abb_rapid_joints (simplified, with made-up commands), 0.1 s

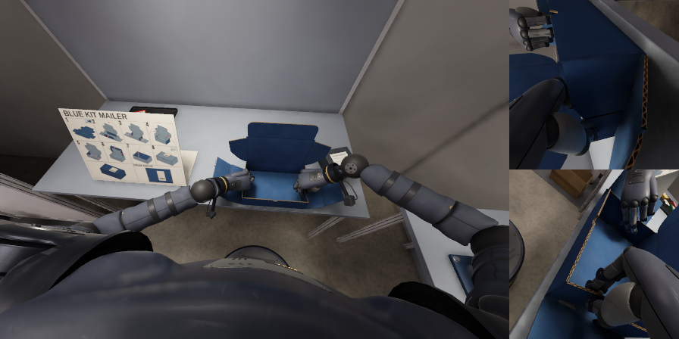R joints 43 50 -70 104 86 -53 -54, 410 -133 51, 2 0 -100, -6 100 0, 0, tips 11 40 123, 23 49 125, 6 53 127, -10 43 56, -22 42 51. L joints 6 43 -48 114 13 -25 -41, 450 108 41, 77 2 -64, -4 100 -2, 0, tips 8 -44 122, 23 -55 126, 8 -55 125, -10 -43 56, -22 -42 51. Torso joints 753. Base. Camera 114 11 669, 51 8 -85, 16 -99 0
T_ROB_R: MoveAbsJ [42.7,49.8,-70.5,103.9,86.4,-53.3,-53.8], v10, fine, tool0;
T_ROB_R: g_MoveTo 0.0;
T_ROB_R: Set_thumb [11.2,39.7,123.0];
T_ROB_R: Set_index [23.3,48.6,124.9];
T_ROB_R: Set_middle [6.0,52.6,126.7];
T_ROB_R: Set_ring [-10.0,43.0,55.9];
T_ROB_R: Set_little [-22.0,42.2,50.6];
T_ROB_L: MoveAbsJ [5.6,43.5,-48.5,114.2,13.0,-25.1,-40.7], v10, fine, tool0;
T_ROB_L: g_MoveTo 0.0;
T_ROB_L: Set_thumb [8.4,-43.8,122.0];
T_ROB_L: Set_index [22.9,-55.1,126.3];
T_ROB_L: Set_middle [7.7,-54.9,125.1];
T_ROB_L: Set_ring [-10.5,-42.6,55.8];
T_ROB_L: Set_little [-22.1,-41.9,50.9];
Set_torso [753.4];
Set_base [0.0,0.0,0.0];

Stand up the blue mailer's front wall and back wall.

T_ROB_R: MoveAbsJ [41.6,49.8,-70.7,104.8,83.1,-50.9,-49.0], v50, fine, tool0;
T_ROB_R: Set_thumb [20.0,77.1,101.3];
T_ROB_R: Set_index [17.3,29.1,114.5];
T_ROB_R: Set_middle [4.5,31.4,113.4];
T_ROB_R: Set_ring [-10.2,43.2,55.8];
T_ROB_R: Set_little [-21.6,42.2,50.5];
T_ROB_L: MoveAbsJ [12.7,46.1,-54.3,110.3,20.3,-22.2,-43.4], v300, fine, tool0;
T_ROB_L: Set_thumb [21.1,-79.6,101.6];
T_ROB_L: Set_index [18.8,-32.5,115.4];
T_ROB_L: Set_middle [4.1,-34.6,114.3];
T_ROB_L: Set_ring [-10.7,-42.8,55.5];
T_ROB_L: Set_little [-21.8,-41.9,50.9];
